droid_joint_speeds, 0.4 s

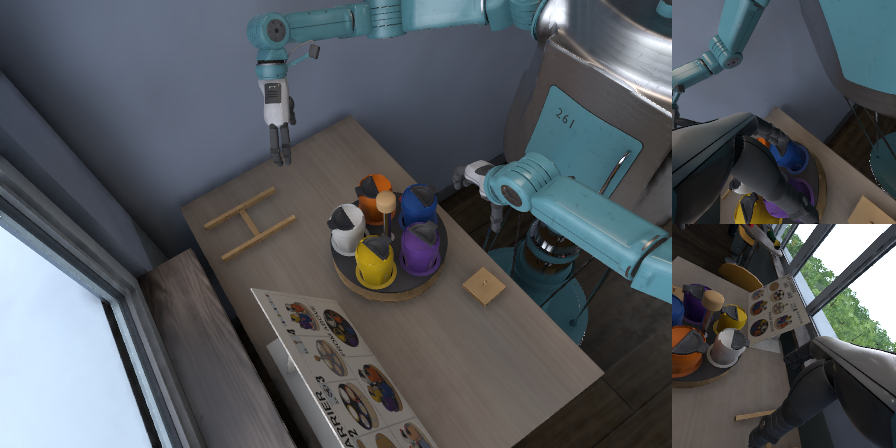R joints 68 52 -40 66 90 -84 -47, 549 -391 292, 0 0 -100, 61 79 0, 96, tips 16 -12 123, 22 105 125, 4 106 125. L joints 100 24 -102 114 -78 43 164, 324 -37 256, 1 0 -100, 18 98 0, 96, tips 15 13 123, 23 -104 125, 4 -106 126. Torso joints 422. Base. Camera 768 298 1015, -21 -51 -83, -83 54 -12

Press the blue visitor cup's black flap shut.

[0.00, 0.00, 0.00, 0.00, 0.00, 0.00, 0.00, 0.00, 0.000, 0.000, 0.000, 0.000, 0.000, 0.000, 0.000, 0.000, 0.000, 0.06, 0.81, 0.12, 0.39, 0.32, 0.29, -0.48, 0.00, 0.000, -0.003, 0.000, -0.002, 0.002, 0.001, 0.000, 0.000, 0.000, 0.000, 0.000, 0.000, 0.000]
